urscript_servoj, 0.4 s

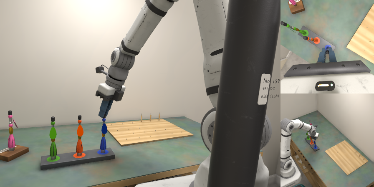R joints -22 12 124 16 25 -32, 491 203 178, 26 23 -94, 65 -76 -1, 11. Torso joints 496. Base. Camera -245 342 376, 92 -36 -15, -35 -93 6
servoj([-0.3858, 0.2089, 2.1715, 0.2795, 0.4412, -0.5596])
rq_move(230)
set_torso([0.496])
set_base([0.000, 0.000, 0.0000])

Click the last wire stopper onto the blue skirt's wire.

servoj([-0.3876, 0.2409, 2.1734, 0.2957, 0.4148, -0.5760])
rq_move(255)
